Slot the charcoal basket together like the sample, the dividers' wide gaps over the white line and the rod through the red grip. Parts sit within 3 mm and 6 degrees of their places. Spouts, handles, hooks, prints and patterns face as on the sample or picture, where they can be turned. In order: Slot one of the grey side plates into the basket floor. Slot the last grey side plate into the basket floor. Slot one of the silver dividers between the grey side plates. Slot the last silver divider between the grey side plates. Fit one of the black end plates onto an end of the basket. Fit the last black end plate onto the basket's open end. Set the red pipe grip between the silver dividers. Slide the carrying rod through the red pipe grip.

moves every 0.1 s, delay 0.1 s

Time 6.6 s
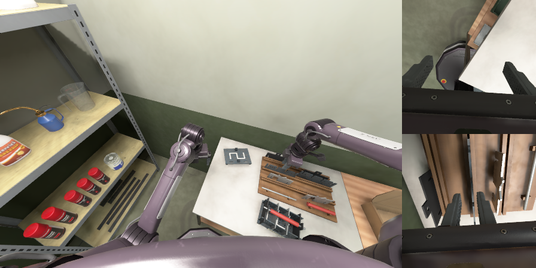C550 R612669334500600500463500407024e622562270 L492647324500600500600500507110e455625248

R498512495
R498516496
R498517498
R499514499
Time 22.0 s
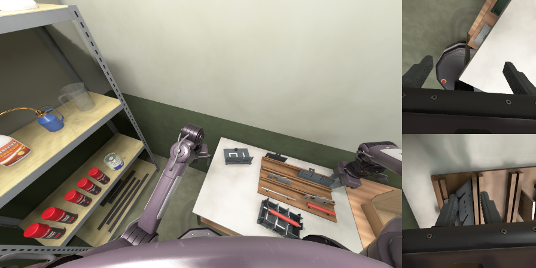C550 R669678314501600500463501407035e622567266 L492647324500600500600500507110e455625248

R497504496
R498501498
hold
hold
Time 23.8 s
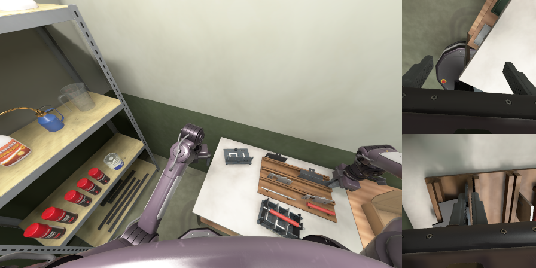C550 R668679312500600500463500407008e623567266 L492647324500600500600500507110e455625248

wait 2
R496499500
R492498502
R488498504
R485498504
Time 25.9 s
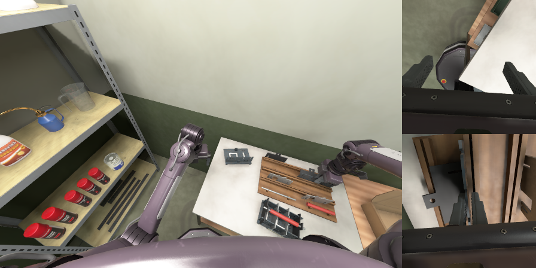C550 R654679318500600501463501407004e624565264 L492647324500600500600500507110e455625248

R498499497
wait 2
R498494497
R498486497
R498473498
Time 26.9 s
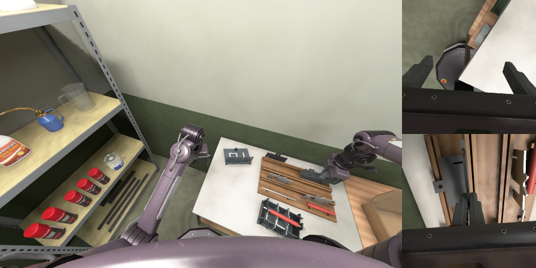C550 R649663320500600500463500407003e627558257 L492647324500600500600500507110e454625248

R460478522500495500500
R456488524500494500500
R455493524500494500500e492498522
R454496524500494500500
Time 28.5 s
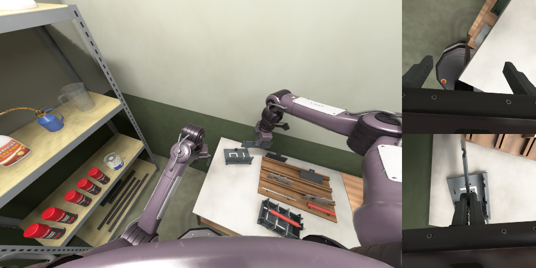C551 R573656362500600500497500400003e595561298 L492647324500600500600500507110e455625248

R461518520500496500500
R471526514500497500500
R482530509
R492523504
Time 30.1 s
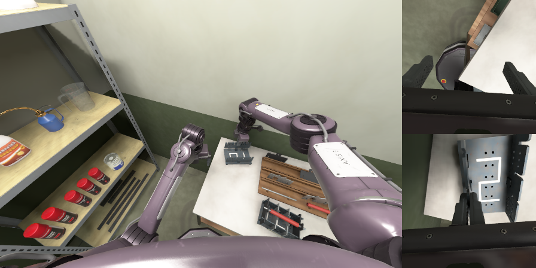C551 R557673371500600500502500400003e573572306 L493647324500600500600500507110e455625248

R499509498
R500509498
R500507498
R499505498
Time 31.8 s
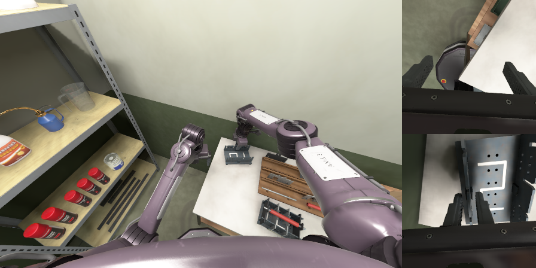C551 R558680372501600500502500400020e567577306 L493647324500600500600500507110e455625248

hold
hold
hold
hold
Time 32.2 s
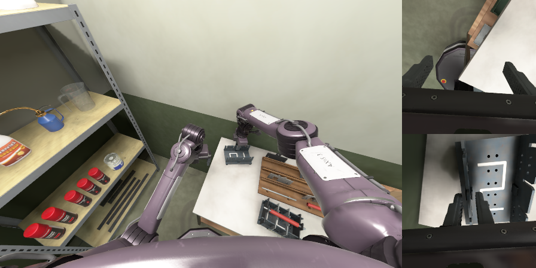C551 R558680372501600500502500400020e567577306 L493647324500600500600500507110e455625248

R500498496
hold
hold
hold
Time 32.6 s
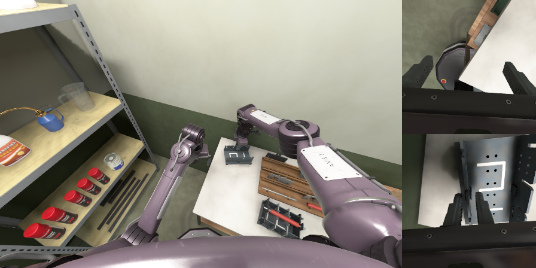C551 R558680371501600500502500400020e568576306 L493647324500600500600500507110e455625248

R499492498500500500504
R500483497
R502470495
R505462491
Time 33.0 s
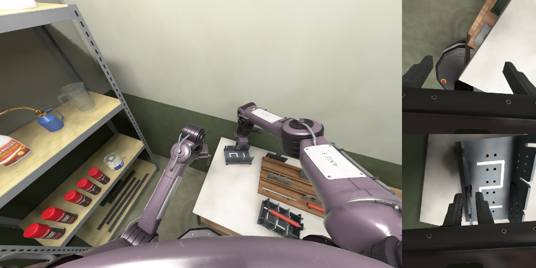C551 R558675371501600500502500400023e575572305 L493647324500600500600500507110e455625248

R514461483500502500500
R522466474500504500500e546478484
R528476468500507500500e546484478
R531485464500509500500e543491474
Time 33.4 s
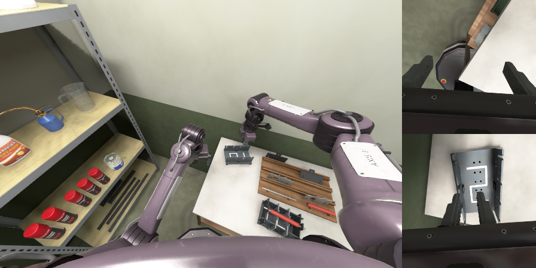C551 R566660363501600500498500400024e595562298 L493647324500600500600500507110e455625248

R533492463500510500500e539495471
R533496463499511501500
R533499462499511501500
R533500462500510500500
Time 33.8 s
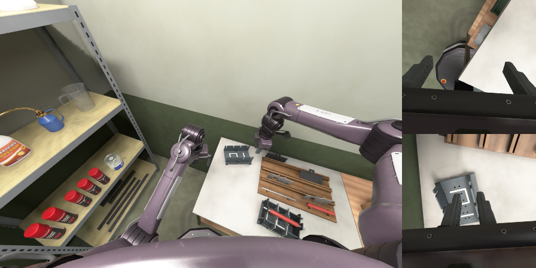C550 R580657348500600500482500402024e612561284 L492648324500600500600500507110e455625248

R533500463500510500500
R534501464500510500500
R533506463499510500500
R531510465499510500500
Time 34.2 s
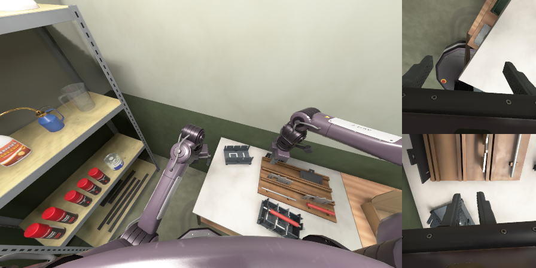C550 R594658334500600500469500405024e621560271 L492648324500600500600500507110e455625248

R526517471500507500500
R520522478
R511519487
R504512495
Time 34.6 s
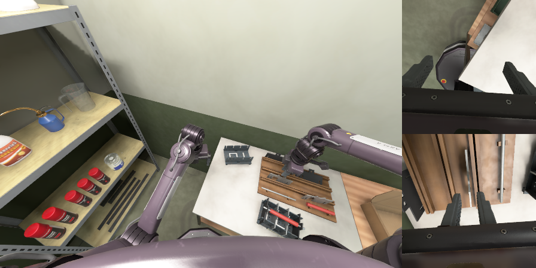C550 R606667321500600500459500409024e626561260 L492648325500600500600500507110e455625248

R500505499
hold
hold
hold
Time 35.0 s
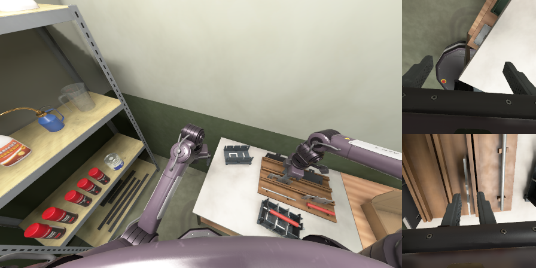C550 R607669320500600500459500409024e626561260 L492648324500600500600500507110e455625248

hold
hold
R498499501
hold
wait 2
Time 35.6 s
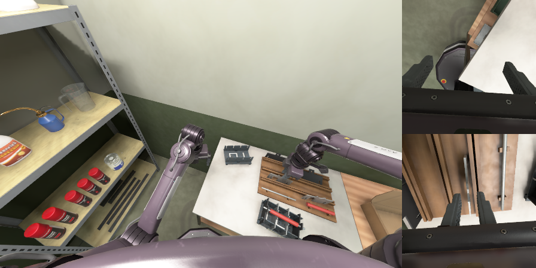C550 R607669321500600500459500409024e626561260 L492648324500600500600500507110e455625248

R500504500
R500509500
R499515500500501499500
R499519500
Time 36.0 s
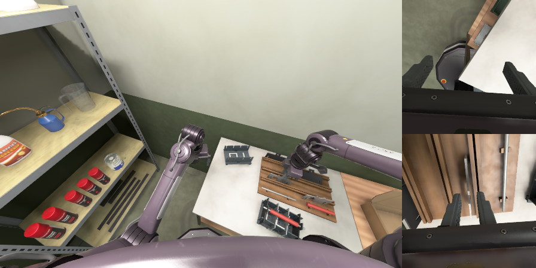C550 R607671321500600500459500409024e626562261 L492648324500600500600500507110e455625248

R499519499
R499516498
R499511499
R500506499e497502507
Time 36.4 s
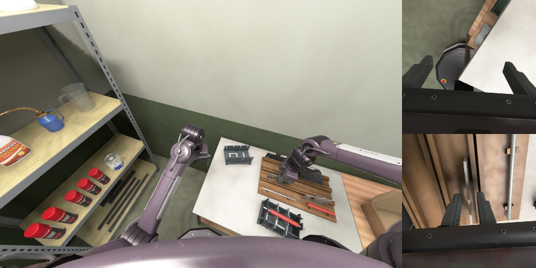C550 R607680321501600500458500409024e624565265 L492648324500600500600500507110e455625248

R500502499e498498506
Re499499503
hold
hold
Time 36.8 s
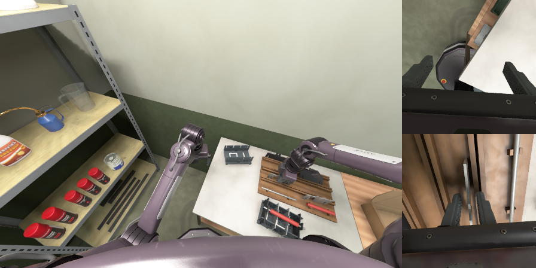C550 R607681321501600500458500409024e623564266 L492647324500600500600500507110e455625248

R499499499500500500476
hold
hold
hold
hold
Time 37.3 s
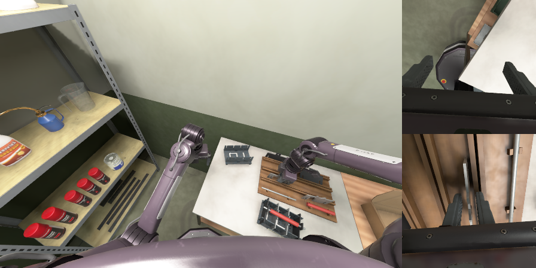C550 R607681321501600500458500409014e623564266 L492647324500600500600500507110e455625248

hold
hold
hold
R499492499
R499484500
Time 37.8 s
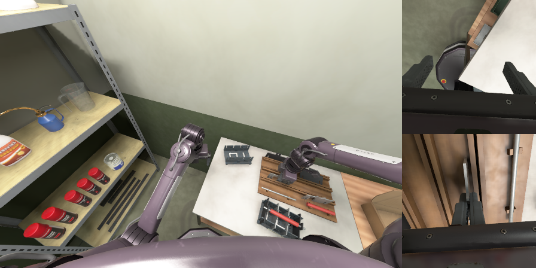C550 R607680321501600500458500409003e624564265 L492647324500600500600500507110e455625248

R496472502
R491463504500501500500
R480462513500506500500
R470467521500513500500
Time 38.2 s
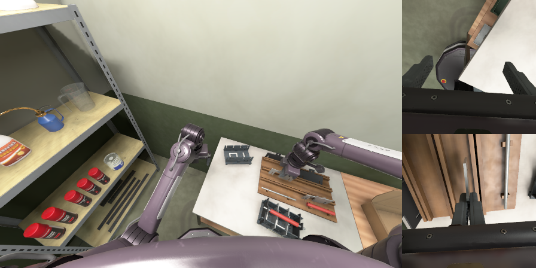C550 R603667324500600500455500411003e625561264 L492647324500600500600500507110e455625248

R462477527500521500500
R459487529500526500500
R458493530500528500500
R458496530500529500500
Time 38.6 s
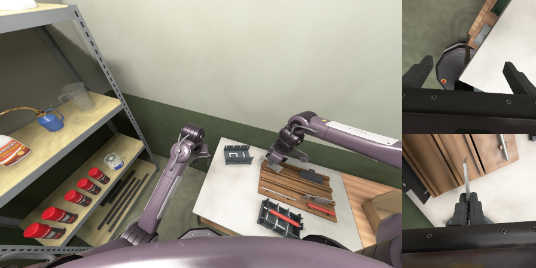C551 R586660337500600500426500433003e617563277 L492647324500600500600500507110e455625248

R458498529500529500500e470506537
R457499529501528500500
R458499530501528499500
R459500529500528499500
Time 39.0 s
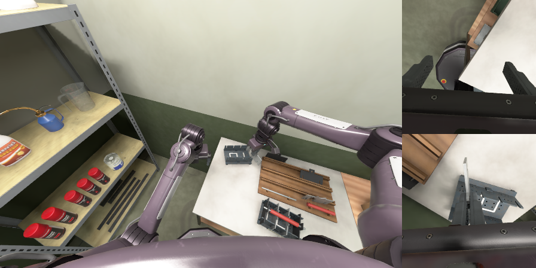C551 R567660350501600500404501471003e603566292 L492647324500600500600500507110e455625248

R461502528500524500500
R465505524500518500500
R476506515501510500500
R488505507
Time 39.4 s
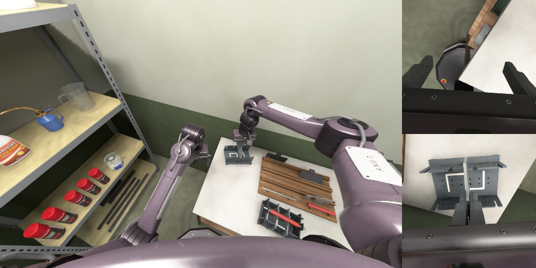C551 R554662360501600499400501497003e590569300 L493647324500600500600500507110e455625248

R497502502
hold
hold
hold
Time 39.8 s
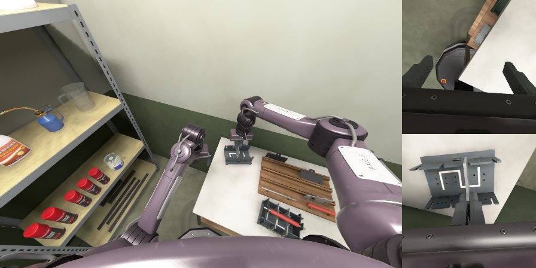C551 R552664361501600500400501498003e587570301 L493647324500600500600500507110e455625248

R498503498
R498508497499500500500
R499513497
R499515498
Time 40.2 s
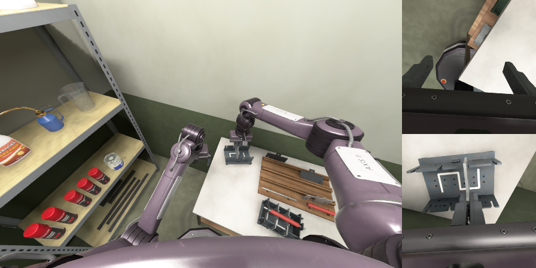C551 R552668361500600499400500499003e585572302 L493647324500600500600500507110e455625248

R499514499
R500513499
R500511499
R499510498
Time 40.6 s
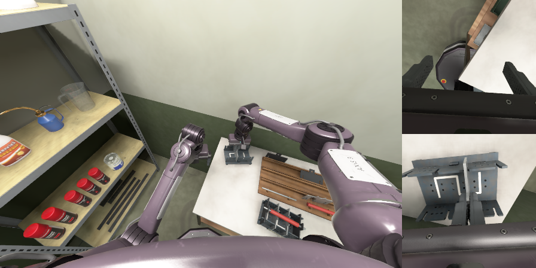C551 R552674361501600499400501498003e583575302 L493647324500600500600500507110e455625248

R499510498
R499509499
R499507499
R500506498
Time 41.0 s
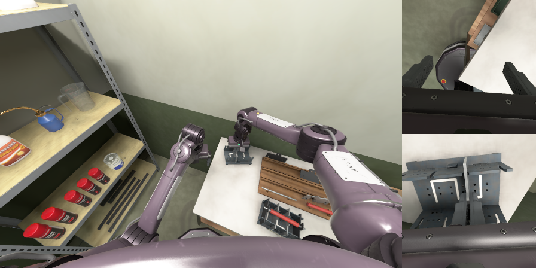C551 R552679361501600499400501498003e581578302 L493647324500600500600500507110e455625248

hold
R499499499
hold
hold
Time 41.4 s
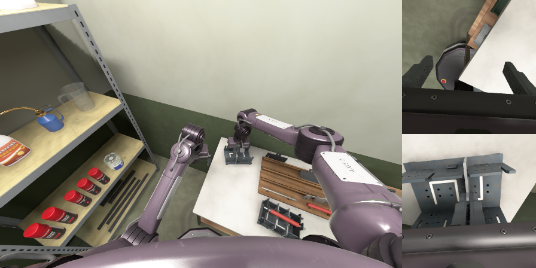C551 R552680361500600499400500498003e580578302 L493647324500600500600500507110e455625248

R499499498500500500516
hold
hold
hold
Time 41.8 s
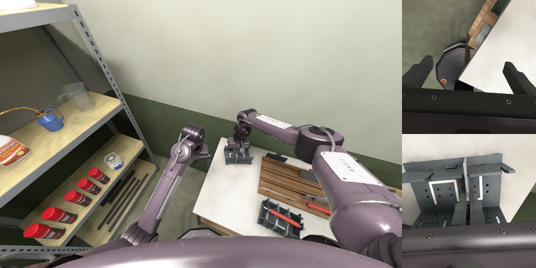C551 R552680361500600499400500498004e580578302 L493647324500600500600500507110e455625248

hold
R500499499
hold
hold
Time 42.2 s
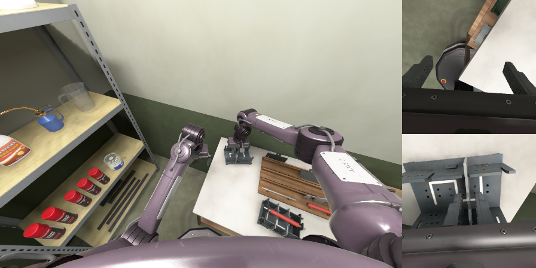C551 R552680361500600499400500498019e580578302 L493647324500600500600500507110e455625248

hold
hold
hold
hold
hold
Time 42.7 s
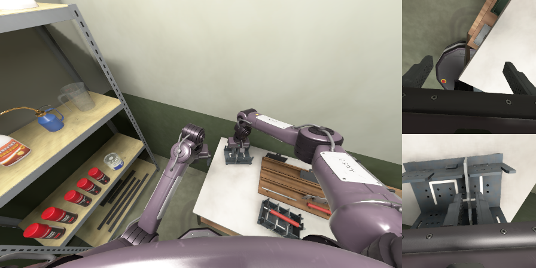C551 R552680361500600499400500498019e580578302 L493647324500600500600500507110e455625248

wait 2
R500491498500500500504
R500481497e506489501
R502469496e513484499
R508460492500499500500e520481497
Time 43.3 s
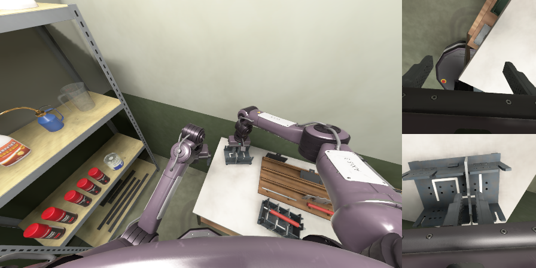C551 R552673360500600499400500498023e585574301 L493647324500600500600500507110e455625248

R519460485500497500500e531481489
R528467477500494500500e536483484
R535478472500489500500
R537487471500484500500
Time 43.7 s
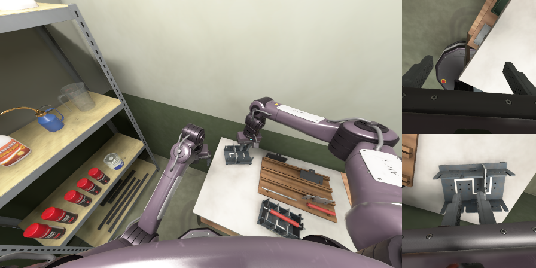C551 R564659352500600500401500488023e601566294 L493647324500600500600500507110e455625248

R537494471500482500500
R536497472499482500500
R536498472499482500500
R537499471500482500500
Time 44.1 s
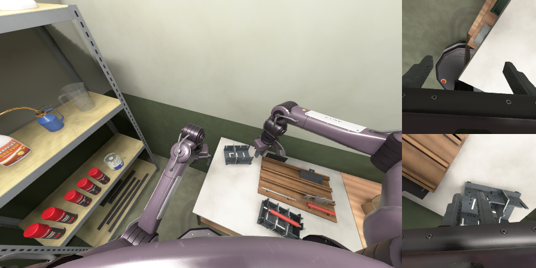C550 R581657340500600499408500462023e615563280 L492647324500600500600500507110e455625248

R537499471500482500500
R537499471500482500500
R537499471500482500500
R537499471500482500500
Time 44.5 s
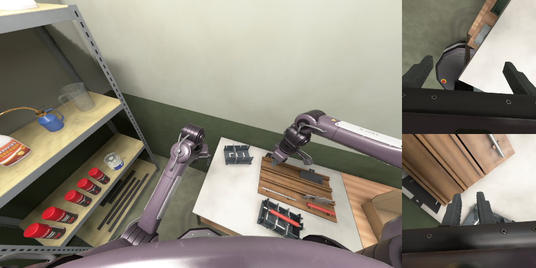C550 R598657328500600500422500438023e624560265 L492647324500600500600500507110e455625248

R537499472500482500500
R537499472500482500500
R537499472500482500500
R537499471500482499500
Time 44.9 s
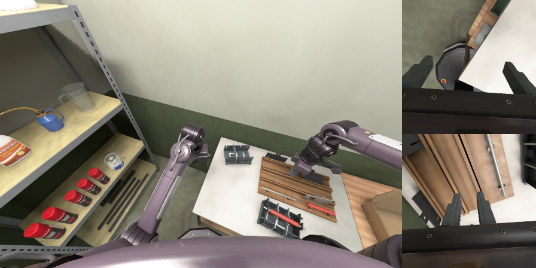C550 R614657316500600500442500419023e629557250 L492647324500600500600500507110e455625248

R537500471500482499500
R536501471500482500500
R537504471500483500500
R538508471500484500500
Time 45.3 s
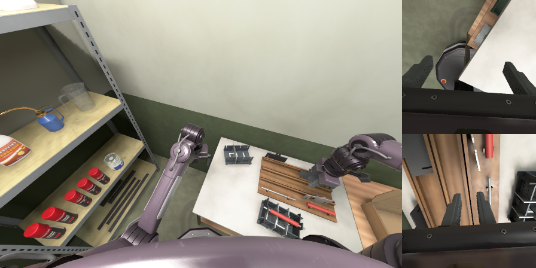C550 R631658304500600500465500406023e630554238 L492647325500600500600500507110e455625249

R533516474500489500500
R526522480500495500500
R515519488
R505513495
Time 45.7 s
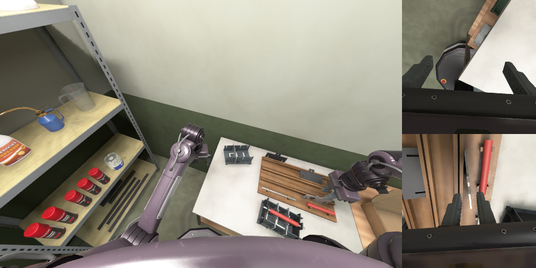C550 R643667295500600499476499403023e630553236 L492647325500600500600500507110e455625249

R500506498
hold
hold
R499503500
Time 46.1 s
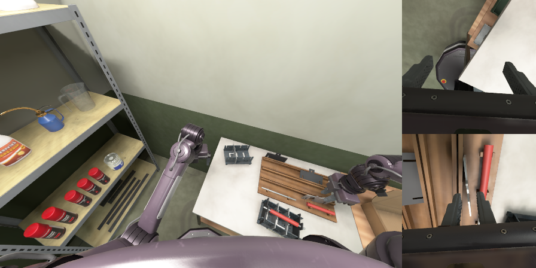C550 R643668295500600499475500403023e630554237 L492647325500600500600500507110e455625249

R499509501500499500500
R499515500
R499519500
R499519500501500499500
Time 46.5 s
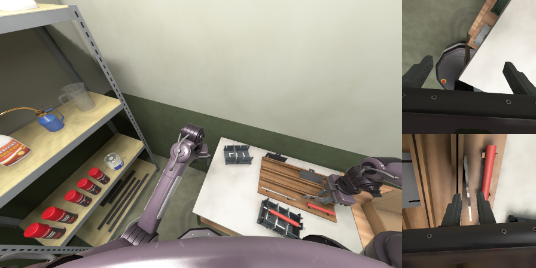C550 R643675296500600499476499403023e630556241 L492647325500600500600500507110e455625249

R499517499
R499511499
R499506499
R499502499
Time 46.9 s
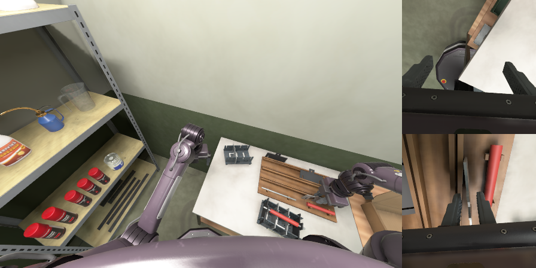C550 R643681296501600500476500403023e630557244 L492647325500600500600500507110e455625248

R499500499
hold
hold
R499499499500500500477
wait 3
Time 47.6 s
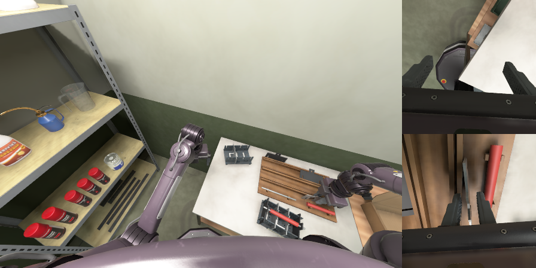C550 R643681295501600500476500403019e630558244 L492647325500600500600500507110e455625248

hold
hold
hold
hold
R499493500
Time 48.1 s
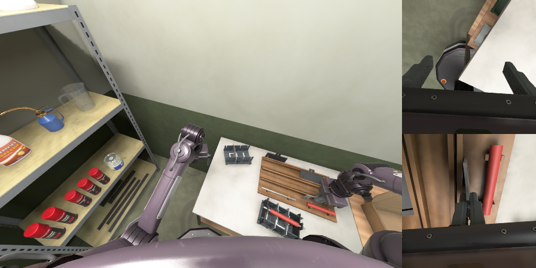C550 R643681295501600500476500403003e630558244 L492647325500600500600500507110e455625248

R499485500
R497474501
R493464504
R483462512500497500500
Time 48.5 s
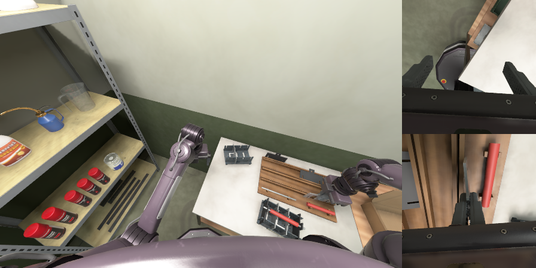C550 R642671297501600500476500403003e630554239 L492647325500600500600500507110e455625248

R473467520500492500500
R467476526500484500500
R464485529500476500500
R463492530500473500500
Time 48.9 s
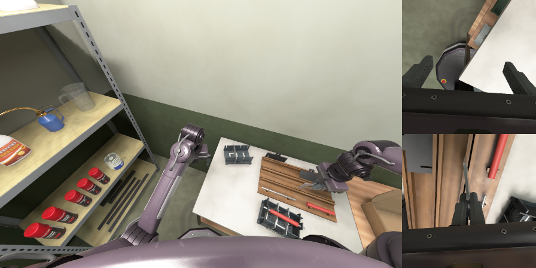C550 R628661307501600500500500400003e630555242 L492647325500600500600500507110e455625249

R463496529500473500500
R463498529500473500500e494507534
R463498529500473500500e492505537
R463498529500472500500
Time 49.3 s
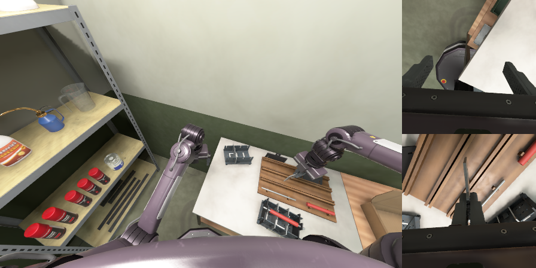C550 R612661321500600500540500409003e627559256 L492648324500600500600500507110e455625248

R463498529500472500500
R463498529500473500500
R463498529500473500500
R463498528501473500500
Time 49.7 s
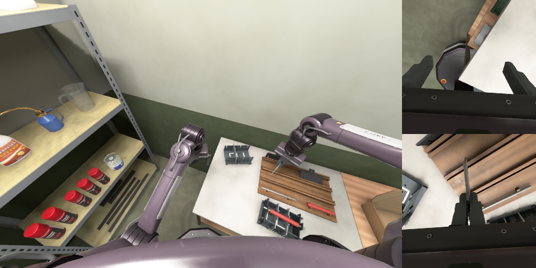C550 R596660334501600499575499434003e621561271 L492647324500600500600500507110e455625248

R462499529501473500500
R463499529500473500500e473500537
R463498529500472500500
R463498530501473500500
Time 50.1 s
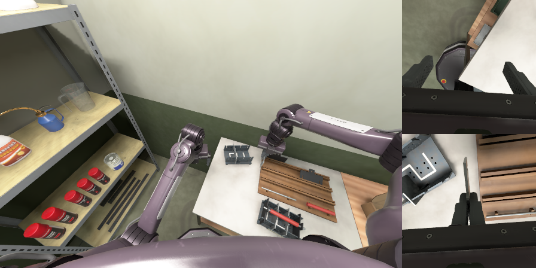C550 R582660345501600499594499465003e613561283 L492647324500600500600500507110e455625248

R463500528500474500500
R465503527500480500500
R469505524501488500500
R479506515501494500500
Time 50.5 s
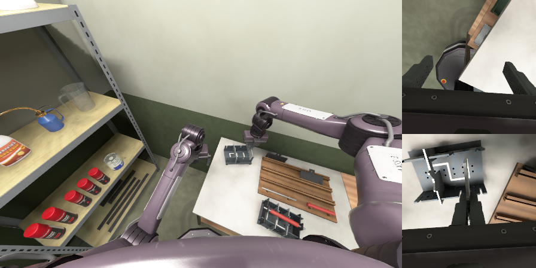C551 R567662358500600499600500499003e599562296 L493647324500600500600500507110e455625248

R490505506
R497502501
hold
hold
